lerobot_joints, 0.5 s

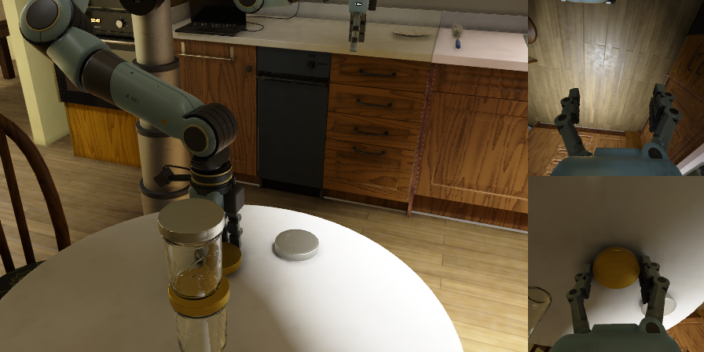R joints 0 41 69 43 -72 -4, 336 -559 11, 2 0 -100, 18 98 0, 74. L joints 26 0 88 0 -114 0, 501 241 187, 0 0 -100, 0 100 0, 104. Torso joints 556. Camera 560 -1207 527, -19 86 -47, 98 22 1
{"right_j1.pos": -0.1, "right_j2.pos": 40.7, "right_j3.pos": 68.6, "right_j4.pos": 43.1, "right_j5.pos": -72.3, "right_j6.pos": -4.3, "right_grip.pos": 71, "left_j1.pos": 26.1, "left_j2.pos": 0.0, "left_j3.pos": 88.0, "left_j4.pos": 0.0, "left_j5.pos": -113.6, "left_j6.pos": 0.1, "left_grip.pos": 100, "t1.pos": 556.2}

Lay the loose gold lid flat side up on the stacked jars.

{"right_j1.pos": -1.9, "right_j2.pos": 52.5, "right_j3.pos": 81.0, "right_j4.pos": 52.9, "right_j5.pos": -83.2, "right_j6.pos": 2.2, "right_grip.pos": 65, "left_j1.pos": 26.1, "left_j2.pos": 0.0, "left_j3.pos": 88.0, "left_j4.pos": 0.0, "left_j5.pos": -113.6, "left_j6.pos": 0.1, "left_grip.pos": 100, "t1.pos": 556.3}
